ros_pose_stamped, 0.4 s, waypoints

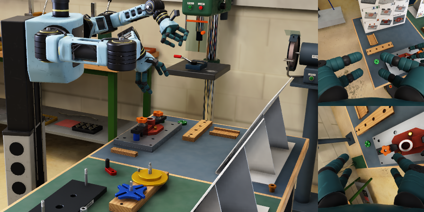R 413 45 213, 44 35 -83, -57 -61 -56, 89, tips 18 -53 132, 19 53 131, -19 53 131, -19 -53 131. L 510 237 332, 56 -49 -67, -66 -76 0, 29, tips 19 23 109, 19 -23 109, -19 -23 109, -19 22 109. Base. Camera 510 -1755 655, -4 96 -29, 100 5 3
right_pose: {position: {x: 0.4127, y: 0.0447, z: 0.2128}, orientation: {x: -0.884, y: 0.363, z: -0.144, w: 0.256}}
right_gripper: {position: 0.0890}
right_thumb: {thumb_x: 0.0180, thumb_y: -0.0527, thumb_z: 0.1316}
right_index: {index_x: 0.0186, index_y: 0.0525, index_z: 0.1312}
right_middle: {middle_x: -0.0186, middle_y: 0.0529, middle_z: 0.1312}
right_ring: {ring_x: -0.0186, ring_y: -0.0526, ring_z: 0.1314}
left_pose: {position: {x: 0.5096, y: 0.2371, z: 0.3316}, orientation: {x: 0.856, y: -0.319, z: 0.381, w: 0.143}}
left_gripper: {position: 0.0291}
left_thumb: {thumb_x: 0.0185, thumb_y: 0.0227, thumb_z: 0.1089}
left_index: {index_x: 0.0186, index_y: -0.0227, index_z: 0.1092}
left_middle: {middle_x: -0.0186, middle_y: -0.0229, middle_z: 0.1087}
left_ring: {ring_x: -0.0186, ring_y: 0.0224, ring_z: 0.1090}
base: {forward: 0.0000, left: 0.0000, turn_left: 0.000}

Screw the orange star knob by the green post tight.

right_pose: {position: {x: 0.4094, y: 0.0431, z: 0.2300}, orientation: {x: -0.869, y: 0.358, z: -0.165, w: 0.299}}
right_gripper: {position: 0.0894}
right_thumb: {thumb_x: 0.0181, thumb_y: -0.0528, thumb_z: 0.1315}
right_index: {index_x: 0.0186, index_y: 0.0529, index_z: 0.1311}
right_middle: {middle_x: -0.0186, middle_y: 0.0533, middle_z: 0.1312}
right_ring: {ring_x: -0.0186, ring_y: -0.0529, ring_z: 0.1313}
left_pose: {position: {x: 0.5098, y: 0.2372, z: 0.3316}, orientation: {x: 0.856, y: -0.319, z: 0.381, w: 0.142}}
left_gripper: {position: 0.0290}
left_thumb: {thumb_x: 0.0185, thumb_y: 0.0221, thumb_z: 0.1088}
left_index: {index_x: 0.0186, index_y: -0.0229, index_z: 0.1093}
left_middle: {middle_x: -0.0186, middle_y: -0.0230, middle_z: 0.1086}
left_ring: {ring_x: -0.0186, ring_y: 0.0225, ring_z: 0.1089}
base: {forward: 0.0000, left: 0.0001, turn_left: 0.000}
